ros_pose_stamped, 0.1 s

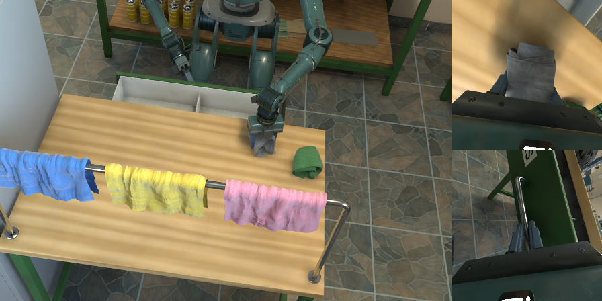R 285 -131 696, 68 57 -46, 56 0 83, 12. L 625 150 818, 5 1 -100, -29 96 0, 58. Base. Camera 1755 58 2210, -61 -2 -79, -11 99 7
right_pose: {position: {x: 0.2847, y: -0.1310, z: 0.6956}, orientation: {x: 0.496, y: 0.695, z: 0.504, w: 0.130}}
right_gripper: {position: 0.0117}
left_pose: {position: {x: 0.6245, y: 0.1503, z: 0.8177}, orientation: {x: -0.145, y: 0.989, z: 0.004, w: 0.024}}
left_gripper: {position: 0.0585}
base: {forward: 0.0000, left: 0.0000, turn_left: 0.000}

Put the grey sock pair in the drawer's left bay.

right_pose: {position: {x: 0.2794, y: -0.1321, z: 0.6936}, orientation: {x: 0.497, y: 0.698, z: 0.499, w: 0.126}}
right_gripper: {position: 0.0002}
left_pose: {position: {x: 0.6249, y: 0.1500, z: 0.8180}, orientation: {x: -0.145, y: 0.989, z: 0.004, w: 0.025}}
left_gripper: {position: 0.0569}
base: {forward: 0.0002, left: 0.0000, turn_left: 0.000}
